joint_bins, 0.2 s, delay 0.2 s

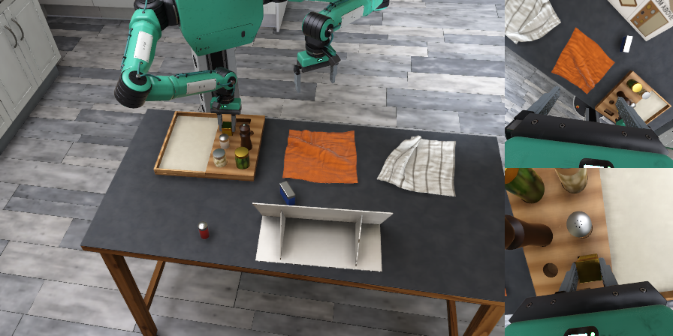R joints 88 23 -120 131 59 -78 142, 372 -89 56, 19 -10 -98, -46 -89 0, 38. L joints 101 36 -86 95 100 -100 60, 601 168 354, 0 0 -100, 0 -100 0, 110. Torso joints 669. Base. Camera 1762 -395 1363, -65 18 -74, 33 94 -6

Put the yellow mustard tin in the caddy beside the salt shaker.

128 128 128 128 128 128 128 128 128 128 128 128 128 128 128 255 128 128 128 128
